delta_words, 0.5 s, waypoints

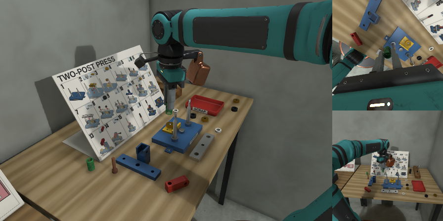R 13 346 628, -1 100 -1, -33 1 94, 20. Camera 530, 1 51 86, 100 -1 0

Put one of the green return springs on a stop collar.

R right 23 down 7 away 29 tipaway 1 ccw 1 close 20
